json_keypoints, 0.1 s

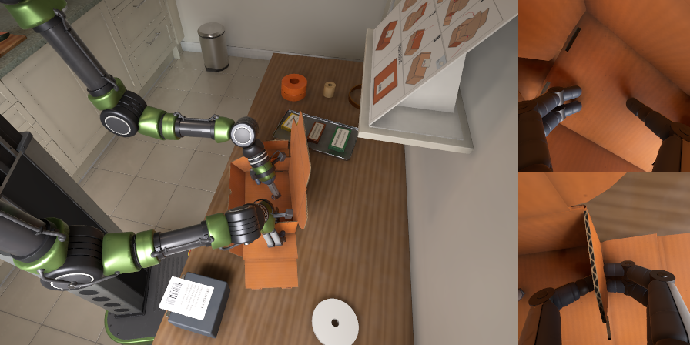R 557 -83 6, 41 -3 -91, -12 -99 -2, 0, tips 0 -7 127, 12 7 129, -12 8 128. L 536 76 13, 11 6 -99, 44 -90 -1, 60, tips 0 39 137, 12 -37 139, -12 -37 138. Base. Camera 489 -457 812, 2 60 -80, 99 -9 -4
{"right": {"points": [508.1, -78.8, 115.6, 558.5, -72.7, 6.4, 556.0, -92.5, 5.9], "thumb": [0.0, -7.1, 126.9], "index": [11.5, 7.0, 129.3], "middle": [-11.5, 7.7, 127.8]}, "left": {"points": [523.6, 68.0, 131.7, 553.7, 39.9, 12.1, 518.8, 111.5, 13.0], "thumb": [0.0, 39.3, 137.4], "index": [11.5, -37.5, 138.7], "middle": [-11.5, -37.3, 138.2]}, "base": [0.0, 0.0, 0.000]}

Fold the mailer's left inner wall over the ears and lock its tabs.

{"right": {"points": [506.5, -79.5, 98.5, 555.6, -72.8, -11.3, 553.1, -92.8, -11.8], "thumb": [0.0, 2.7, 120.9], "index": [11.5, -1.2, 125.4], "middle": [-11.5, -2.3, 124.8]}, "left": {"points": [523.5, 67.3, 150.0, 556.3, 33.0, 30.3, 515.4, 117.4, 31.5], "thumb": [0.0, 48.5, 145.8], "index": [11.5, -42.4, 144.6], "middle": [-11.5, -45.2, 147.1]}, "base": [-0.1, 0.0, 0.000]}
